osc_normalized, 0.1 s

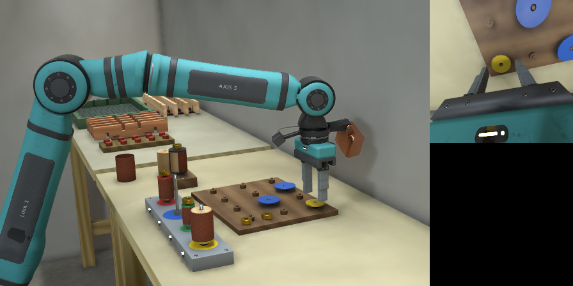R 810 -128 52, 0 0 -100, -17 99 0, 57. Camera 338 -1430 517, 18 95 -24, 98 -19 -5

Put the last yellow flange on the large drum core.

[0.001, 0.000, -0.028, 0.000, 0.001, 0.007, -0.04]
